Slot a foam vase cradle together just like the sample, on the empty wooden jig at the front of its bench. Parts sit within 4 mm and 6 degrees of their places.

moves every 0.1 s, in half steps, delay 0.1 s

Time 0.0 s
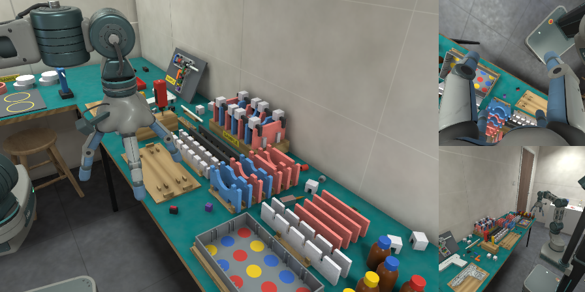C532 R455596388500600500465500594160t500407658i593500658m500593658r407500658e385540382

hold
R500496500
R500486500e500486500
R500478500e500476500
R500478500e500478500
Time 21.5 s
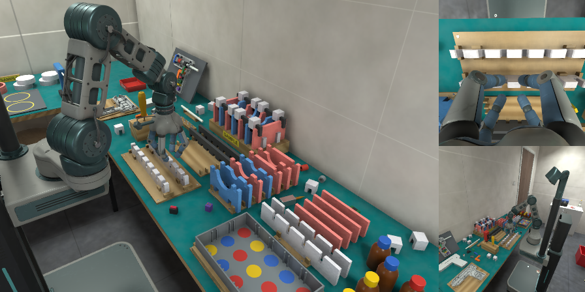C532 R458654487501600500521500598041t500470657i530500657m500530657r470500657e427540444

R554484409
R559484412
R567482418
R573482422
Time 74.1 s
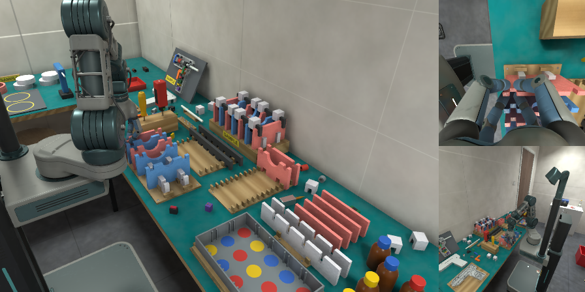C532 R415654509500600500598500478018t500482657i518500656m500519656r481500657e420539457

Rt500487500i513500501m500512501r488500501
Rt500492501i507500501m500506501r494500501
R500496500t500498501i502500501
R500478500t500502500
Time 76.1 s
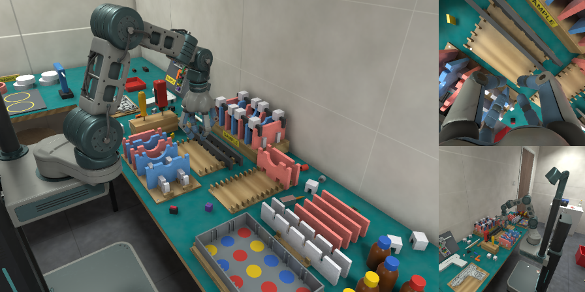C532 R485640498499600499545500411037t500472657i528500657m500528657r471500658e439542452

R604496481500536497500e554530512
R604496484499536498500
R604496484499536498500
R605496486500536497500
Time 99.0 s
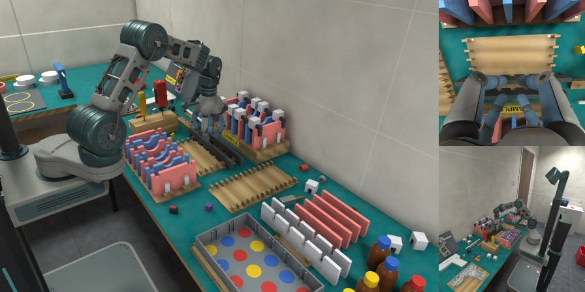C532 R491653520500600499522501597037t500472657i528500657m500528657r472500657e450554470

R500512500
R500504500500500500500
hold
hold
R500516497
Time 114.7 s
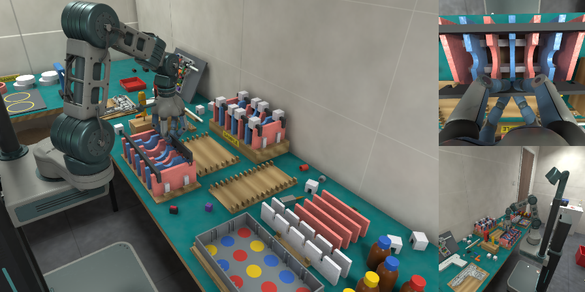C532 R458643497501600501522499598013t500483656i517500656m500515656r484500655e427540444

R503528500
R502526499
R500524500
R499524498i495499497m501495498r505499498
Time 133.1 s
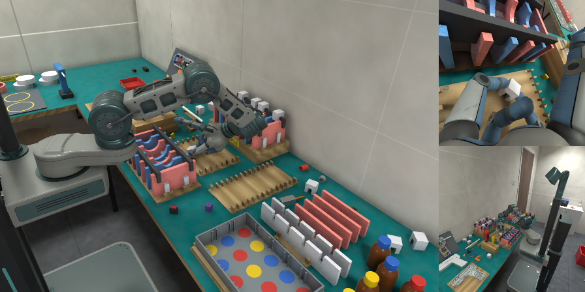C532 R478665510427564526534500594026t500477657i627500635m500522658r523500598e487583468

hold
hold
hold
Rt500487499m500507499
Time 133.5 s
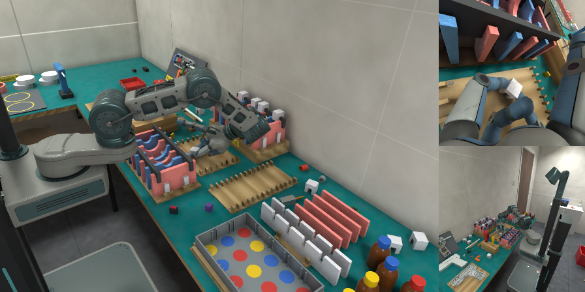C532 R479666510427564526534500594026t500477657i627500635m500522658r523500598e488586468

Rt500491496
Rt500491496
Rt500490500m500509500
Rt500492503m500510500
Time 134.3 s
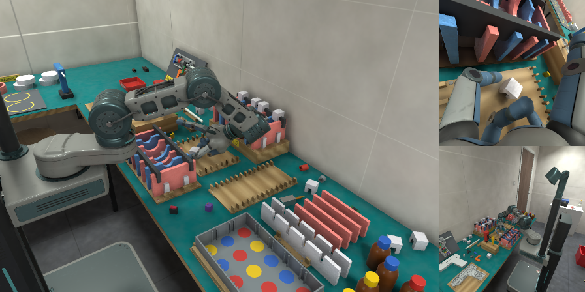C532 R479666510427564526534500594058t500461658i627500635m500538657r523500598e488586468

Rm500501500
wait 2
R500476500498500494500
R498452501495500488500e471418506
R496450501492500478500e450388508
R493462504487500469500
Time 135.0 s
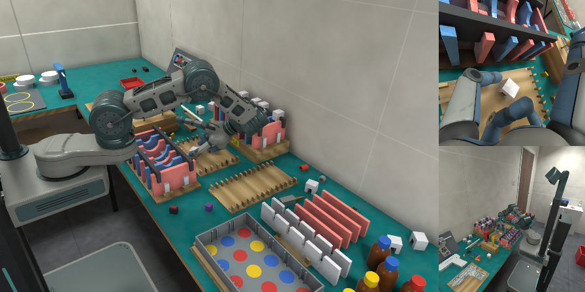C532 R480661510430567525534500594059t500461658i627500635m500539657r523500598e485578468

R493466501485498463500
R493466501487498462500
R494468502487500462500
R493468501487500462500
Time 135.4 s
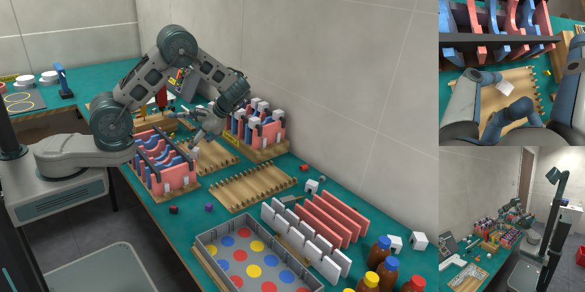C532 R478654510449584518533500594059t500461658i627500635m500539657r523500598e469555469

R493468501487500462500
R493468504485500463500
R493468504485500463500
R493470504485500463500
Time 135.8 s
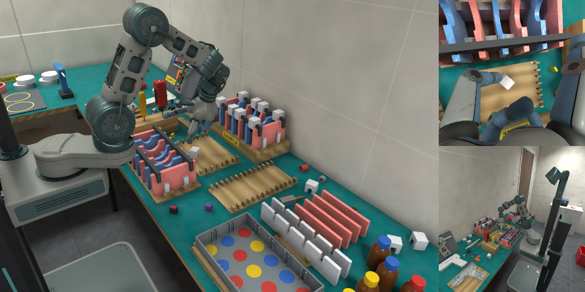C532 R478648510474596510533500594059t500461658i627500635m500539657r523500598e450543468

R493474504487500469500
R494480502490500475500
R497490503494500484500
R498496501496500493500
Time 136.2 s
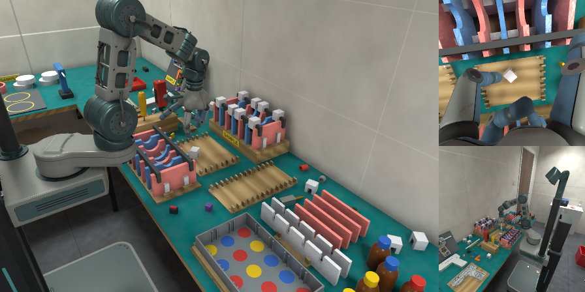C532 R477642511497600501533500594059t500461658i627500635m500539657r523500598e437538466

hold
hold
hold
Rt500488500i471500519m500513500r489500525
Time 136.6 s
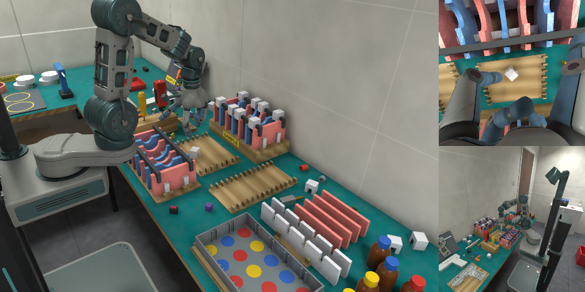C532 R477642511500600500533500594059t500461658i627500635m500539657r523500598e436538466

Rt500480500i443500522m500525500r442500556
Rt500468500i455500519m500533500r403500556
Rt500466500i483500507m500538500r399500537
Rt500467500i509500501m500530501r426500512
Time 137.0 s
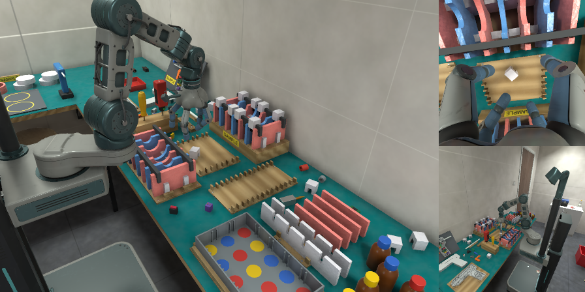C532 R477642511500600500533500594110t500436658i581500657m500564658r464500656e436538466

Rm500519500r461500499
Rm500509500r483500498
Rt500495500m500507499r493500498
Rt500498500m500505499
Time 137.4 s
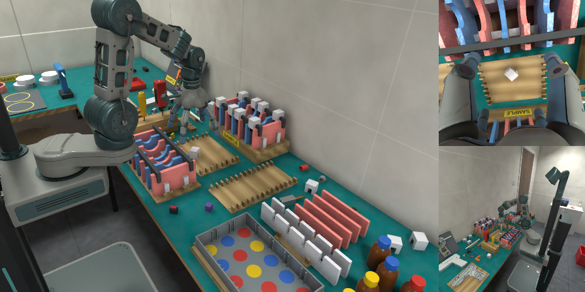C532 R477642511500600500533500594160t500409658i593500658m500589659r408500659e436538466

R500494500t500505499i494500500m500496499r505500499
R500466500t500512499i488500500m500489499r511500499
R500436500
R500412500t500511499i490500499m500490499r510500499
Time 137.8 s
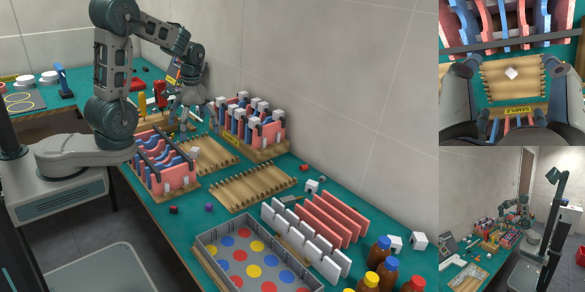C532 R477635511500600500533500594147t500417657i584500658m500583658r416500658e433537463

R501402502t500512500i489500500m500489500r511500500
R500398500t500513500i489500500m500488500r512500500
R500406500t500513500i488500500m500488500r512500500
R502456499t500512500i489500500m500488500r512500500
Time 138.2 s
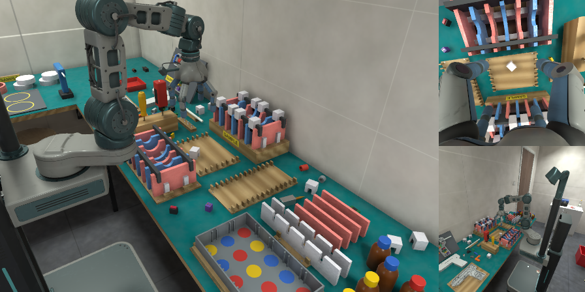C532 R477616511501600500533500594124t500430657i573500658m500573658r427500658e429536460

R504516499t500512500i489500500m500488500r512500500
R504566499t500512500i489500500m500488500r512500500
R502592499500502500500t500512500i489500500m500488500r512500500
R500602497t500512500i489500500m500488500r512500500
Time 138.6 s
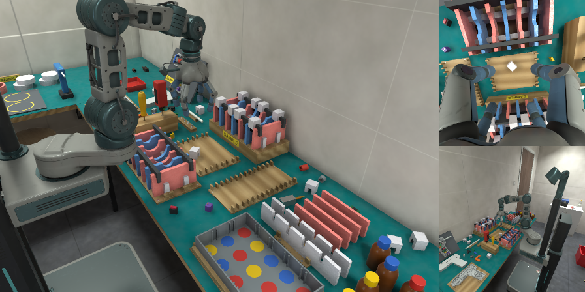C532 R477625511500600500534500594092t500447657i559500658m500557658r442500658e430536461

R502604499t500512500i488500500m500488500r512500500
R500604500t500512500i488500500m500488500r512500500
R500600500t500512500i488500500m500488500r512500500
R499586498t500510500i487500500m500488500r512500500
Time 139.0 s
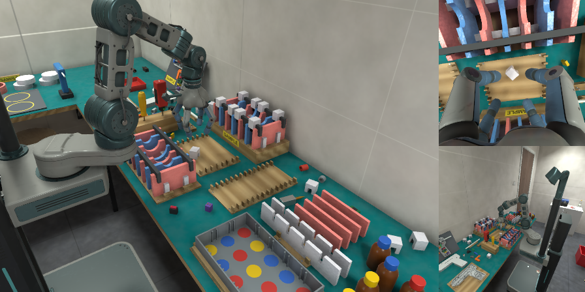C532 R477644511500600499534501594067t500460657i548500658m500545658r454500658e436538467

R499566498t500505500i487500500m500488500r512500500
R500538500t500503500i494500500m500495500r505500500
R500516500i494500500m500495500r505500500
Rt500506499i493500498m500493498r507500498
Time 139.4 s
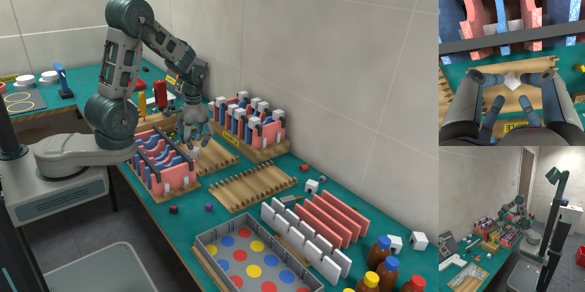C532 R477656510500600500534500594048t500467657i535500658m500534658r465500658e442540473

Rt500501500i498500500m500499500r501500500
Ri499500500m500499500r501500500
Rm500502501
R500502500
R502518499
R503532500
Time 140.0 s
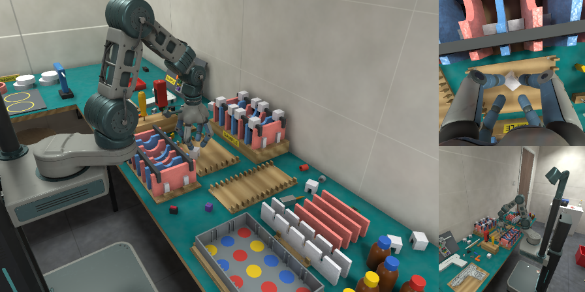C532 R477656510500600500534500594044t500469657i532500658m500532658r468500657e442541473

R500536500
R500528500500498500500
R500518500
R500508500
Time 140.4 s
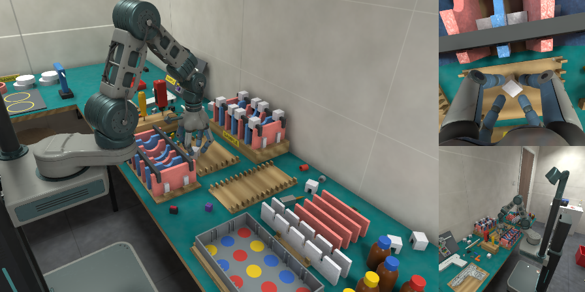C532 R478663510500600500534500594044t500469657i532500658m500532658r468500657e445543477

R500502500
hold
hold
Rt500505500i495500500m500494500r505500500
hold
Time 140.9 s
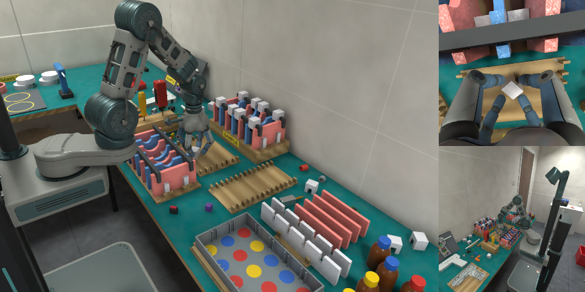C532 R478664510500600500533500594043t500469657i532500658m500531658r469500657e446543477

Rt500505500i495500500r505500500
Rt500501500i499500500m500498500r501500500
Rt500501499i497500499m500497499r502500499
Rt500502500i497500500m500498500r503500500
Ri497500499m500497499r502500499
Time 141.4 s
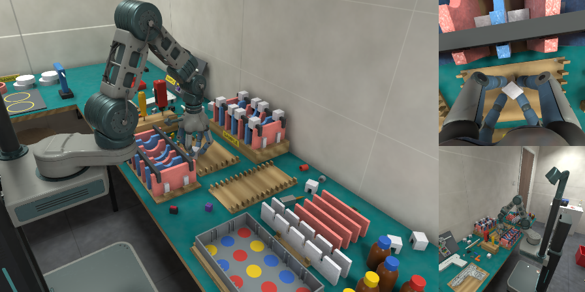C532 R478664510500600500533500594033t500474657i527500657m500526657r473500657e446543477

Rt500501500
R500486500t500502500m500497499r501500500
R500458500r501500500
R495428497500508500500t500502499e465478454
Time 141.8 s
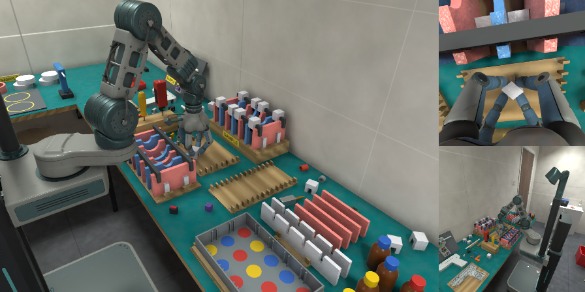C532 R478663510500600500533500594032t500475657i525500657m500525657r475500657e445543477

R487408490500520500500
R474404478500528500500
R455414464500532500500
R437436449498532501500t500501500
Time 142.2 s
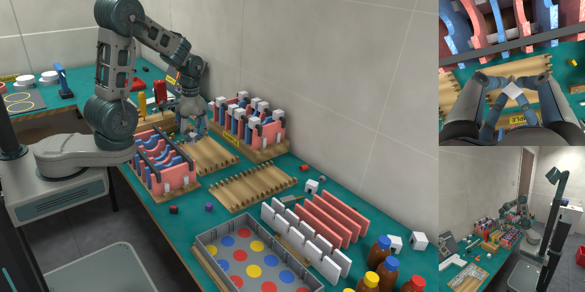C532 R475645508501600500545500590030t500475657i525500657m500525657r476500657e435538465

R423458439500532503500
R417478434500532503500e435506403
R414490431498532501500e449512394
R417498431498530501500e468514392
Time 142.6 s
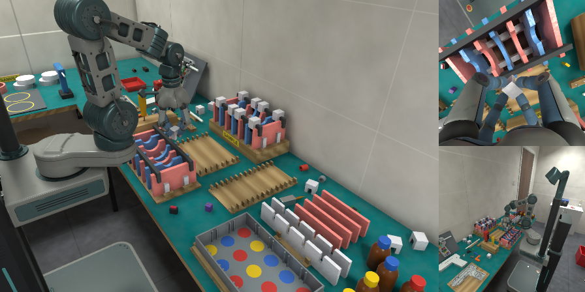C532 R460635496501600500564499577030t500475657i525500657m500525657r476500657e420536446

R422500437500528503500e488508398
R430502444500526503500e499502410
R439506452500522503500e499498433
R451510463500518503500e494494458
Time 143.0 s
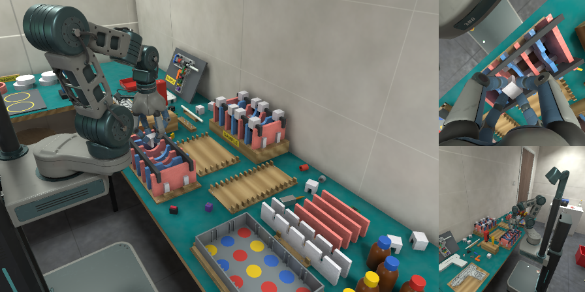C532 R444635483501600500579499562030t500475657i525500657m500524657r476500657e416538424

R472510479e494492484
R489508493
R498504501
hold
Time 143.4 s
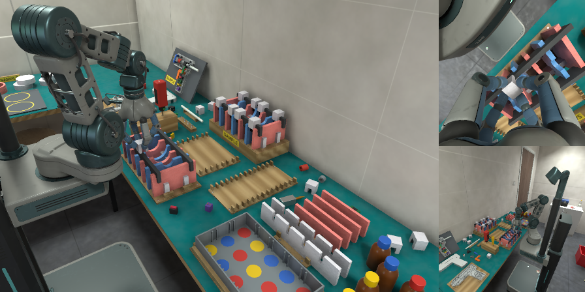C532 R437637478500600500583500555030t500475657i525500657m500524657r476500657e415537418

hold
hold
hold
R500512497498500501500
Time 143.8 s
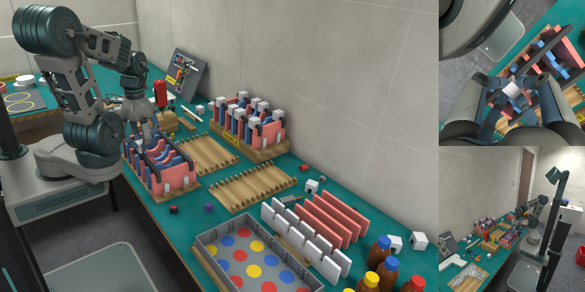C532 R437637478500600500583500555030t500475657i525500657m500524657r476500657e415537418

R499524496496498501500
R497526497
R499522498
R499520498i499500500
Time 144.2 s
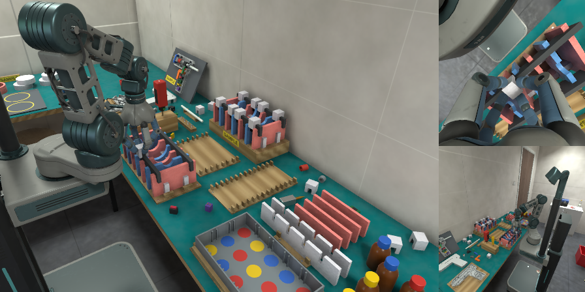C532 R436641477499600498583502556030t500475657i525500657m500524657r476500657e416537421

R500520500
R500512500
Rm501499500
Rm501499500
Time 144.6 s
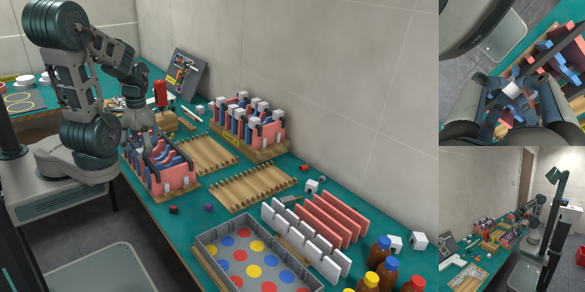C532 R436645477500600498583501556030t500475657i525500657m500524657r476500657e417536424

Rm501499500
hold
hold
Rt500499500i501500500m500501500r499500500
Rt500496500i504500500m500503500r496500500
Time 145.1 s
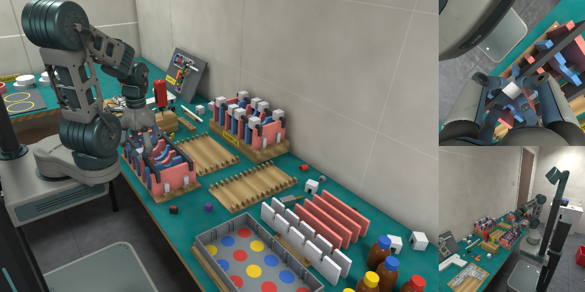C532 R436645477500600498583501556030t500475657i525500657m500525658r476500657e417536424

Rt500495500i505500500m500504500
Ri504500500
Ri503500500
hold
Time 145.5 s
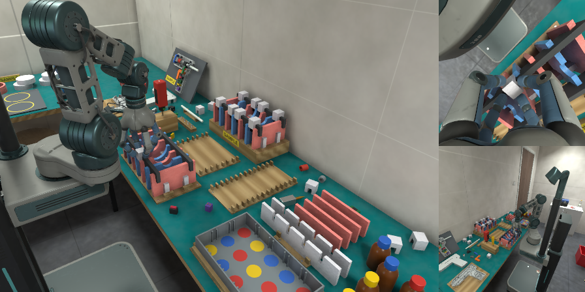C532 R436645477500600498583501556038t500471657i529500657m500528658r472500657e417536424

R500498500m500501500
R500478500
R500460500m500501500r499500500e482502476
R500468500e484500484
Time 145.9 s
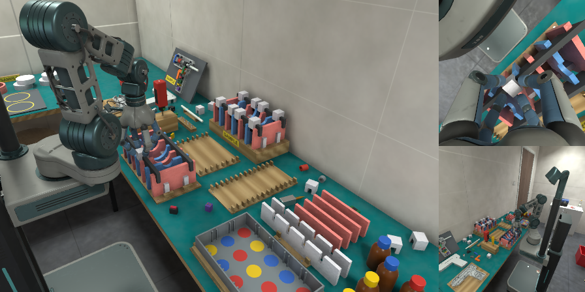C532 R437641477500600498583501556040t500470657i530500657m500529658r472500657e416536423

Rm500501500r499500501
Ri500500501r499500501
hold
Rt500497500m500503500r507500501
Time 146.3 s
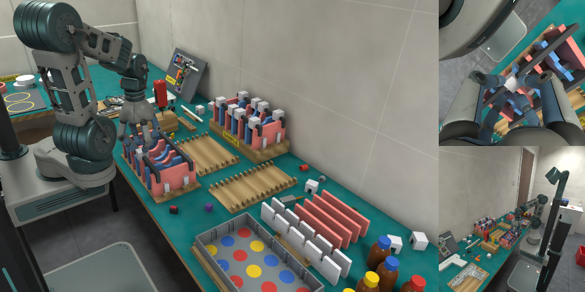C532 R436639477500600498583501556041t500470657i530500657m500530658r470500658e414536421

Rr512500497
Rr515500494
Rr515500493
Rr515500493
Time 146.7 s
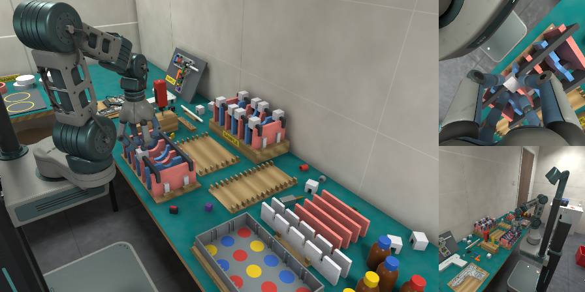C532 R436639477500600498583501556046t500468657i530500658m500532658r482500654e414536421

Rr514500492
Rr514500491
Rr513500491
Rr512500490
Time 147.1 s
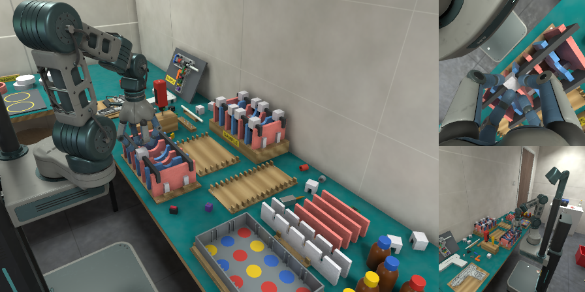C532 R436639477500600498583501556046t500467657i530500658m500533658r501500644e414536421

Rr512500489
Rr511500489
Rr511500488
Rr510500488
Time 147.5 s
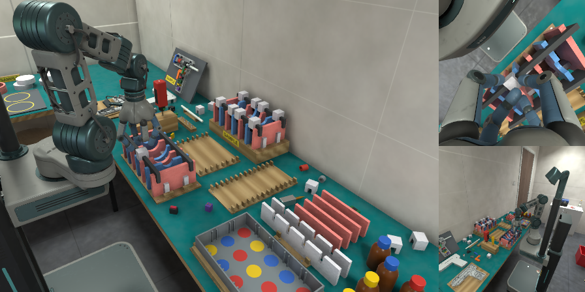C532 R436639477500600498583501556046t500467657i530500658m500533658r513500633e414536421

Ri493500501r509500488
Ri488500497r507500489
Ri485500494r504500491
Ri485500493r503500492
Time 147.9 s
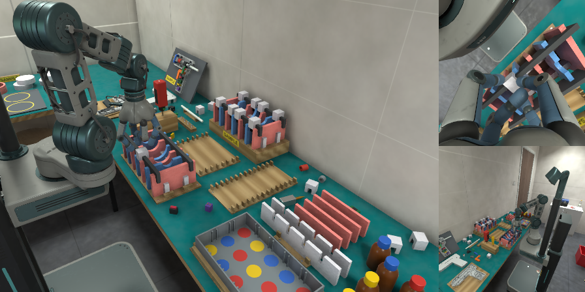C532 R436639477500600498583501556046t500467657i523500657m500533658r523500620e414536421

Ri485500493r501500494
Ri486500492r501500494
Ri486500492r501500494
Ri486500491r501500493
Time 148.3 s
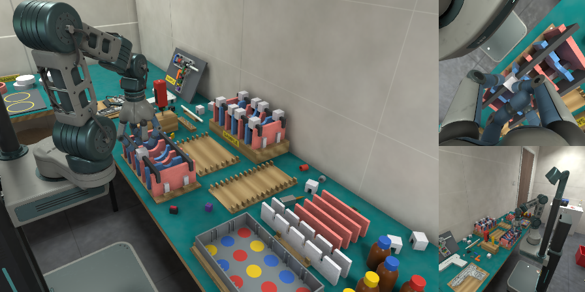C532 R436639477500600498583501556046t500467657i511500651m500533658r524500612e414536421

Ri487500491r501500493
Ri487500490r500500494
Ri488500490r499500494
Ri488500489r499500495
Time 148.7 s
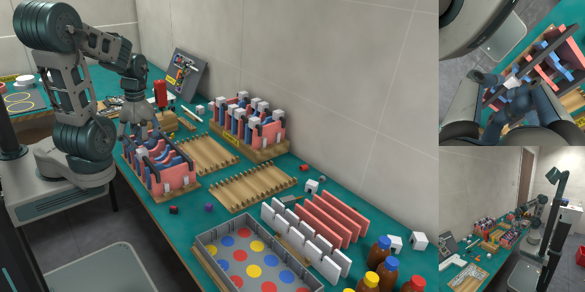C532 R436639477500600498583501556046t500467657i498500642m500533658r524500602e414536421

Ri489500490
R498496504i491500492
R487478521
R473460543499500498500i496500496
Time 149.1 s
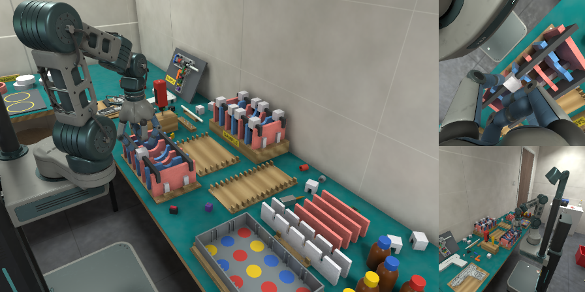C532 R435637479500600498583501556046t500467657i487500632m500533658r523500598e415536421

R458462566
R448472582497502500500i497500497
R442480590497502500500
R443482591499502498500
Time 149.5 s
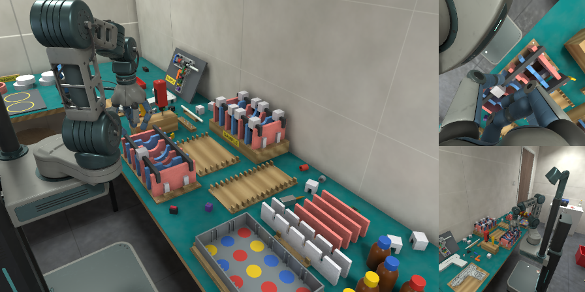C532 R427631492501600497584501555046t500467657i487500632m500533658r523500598e419536427

R446482591499502498500e506502586
R448482595499500498500
R454482595499500498500
R462482599
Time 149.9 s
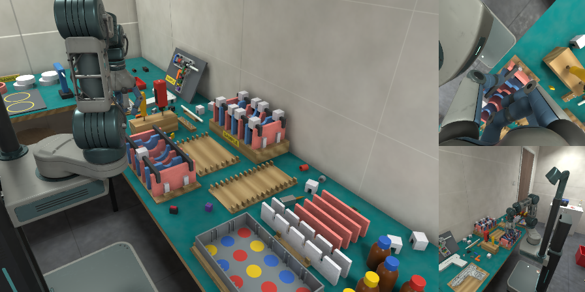C532 R414626515502600495584501554046t500467657i486500632m500533658r523500598e422537451

R468482602499502498500
R472482604
R477482604499502498500
R484484604
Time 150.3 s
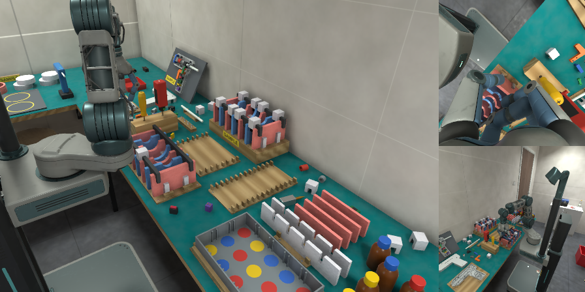C532 R409623534503600493585501553046t500467657i486500632m500533658r523500598e420539467

R489492605499500498500
R490506604499500498500
R491532596
R495560582500502497500
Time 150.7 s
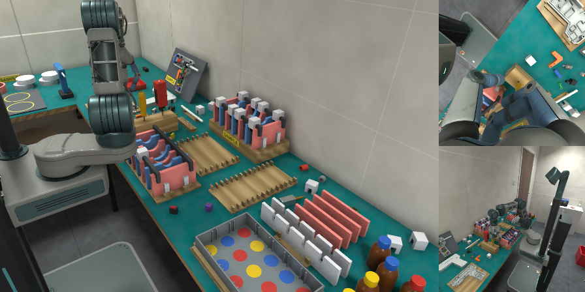C532 R406622557504600491585501553046t500467657i486500632m500533658r523500598e417545490

R497582562e486546571
R497596544500500497500e489548556
R499604527500500497500
R499604514
